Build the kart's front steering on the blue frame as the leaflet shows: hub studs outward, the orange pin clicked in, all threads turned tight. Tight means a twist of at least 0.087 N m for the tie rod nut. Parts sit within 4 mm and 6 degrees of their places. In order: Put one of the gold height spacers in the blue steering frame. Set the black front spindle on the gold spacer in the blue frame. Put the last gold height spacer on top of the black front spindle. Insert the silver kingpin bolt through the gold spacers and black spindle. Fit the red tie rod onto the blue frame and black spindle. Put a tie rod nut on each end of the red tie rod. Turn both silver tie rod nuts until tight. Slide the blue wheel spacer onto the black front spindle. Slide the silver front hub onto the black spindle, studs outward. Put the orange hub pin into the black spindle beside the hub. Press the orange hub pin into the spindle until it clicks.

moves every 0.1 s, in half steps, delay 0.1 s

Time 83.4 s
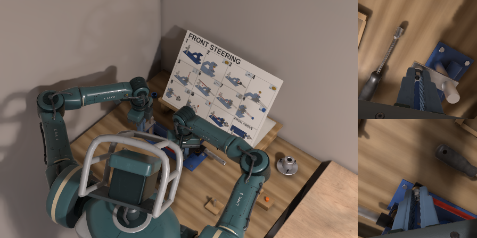C549 R511859511501600501400501495009e561796456 L472859541501600499542501591009e403796512

R500500500500548500500 L500502500500548500500
R500500500500596500500 L500502500500598500500
R500500500500616500500e494484500 L500502500500618500500
R500500500500618500500 L500502500499620498500
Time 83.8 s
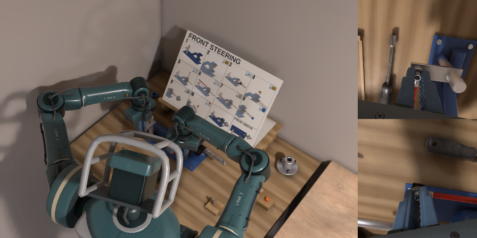C549 R511859511500600501408500540009e561795456 L472859541500600499577501564009e403797512

R501500502500616500500 L500502500499618498500
R501500502500618500500 L500502500500620500500e500500500
R502500499500616500500 L500502500500618500500
R502502499499616498500 L500502500499618498500
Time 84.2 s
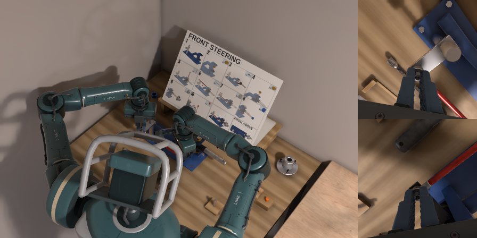C549 R511859511500600501472499596009e560792456 L472859541500600499598500482009e403798512

R502502499499616498500e489478499 L500502500499618498500
R502500499499618498500 L500502500499618498500
R502500499499618498500 L500504500499618498500
R500502500500618500500 L500504500500618500500
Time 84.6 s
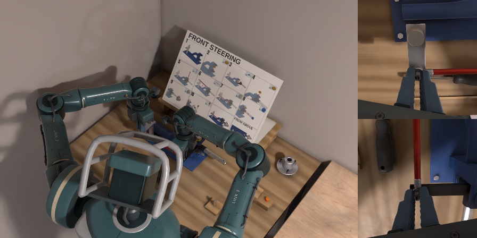C549 R511859511500600501564499577009e558787455 L472859541500600499540499408009e403800512

R500502500500618500500 L500504500500620500500e500500500
R500502500499618498500 L500504500498620499500
R500502500499616498500 L500504500498616499500
R500502500500616500500 L500504500498618499500
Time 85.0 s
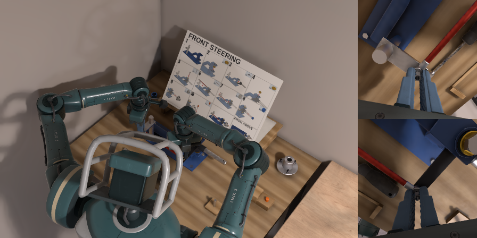C549 R511859511500600501599500511009e557785455 L472859541500600499465499406009e403800512

R499502498500616500500e482474497 L500504500499618498500
R499502498500616500500 L500504500499618498500
R499502498499618498500 L499504498500620500500e500500500
R499500498498616499500 L499504498500618500500
